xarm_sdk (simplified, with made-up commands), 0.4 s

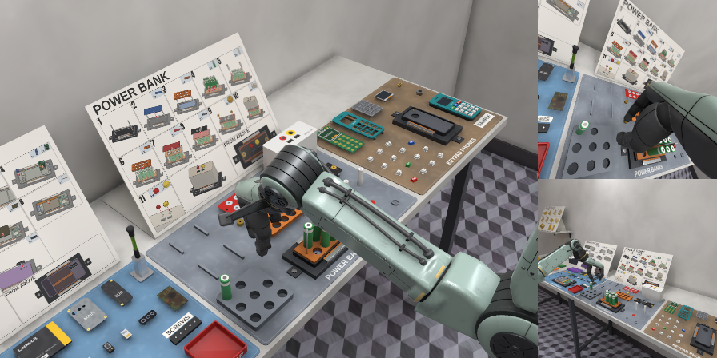R 536 88 940, 0 0 -100, 95 -32 0, 13, tips 20 34 149, 20 79 150, 8 52 89, -13 49 80. Base. Camera -53 497 1665, 62 -46 -64, -62 -79 -3
arm.set_servo_cartesian([535.9, 87.9, 939.7, 180.0, 0.2, 71.4])
arm.set_gripper_position(93)
arm.move_thumb(19.7, 33.8, 148.7)
arm.move_index(20.5, 78.8, 149.9)
arm.move_middle(7.9, 52.2, 89.4)
arm.move_ring(-13.3, 48.5, 79.9)
base.move(0.0, 0.0, 0.0)

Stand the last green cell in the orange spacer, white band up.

arm.set_servo_cartesian([536.6, 151.4, 927.4, 180.0, -0.1, 56.9])
arm.set_gripper_position(92)
arm.move_thumb(19.7, 33.1, 148.7)
arm.move_index(20.4, 78.4, 150.3)
arm.move_middle(7.8, 52.6, 89.0)
arm.move_ring(-13.3, 48.4, 79.5)
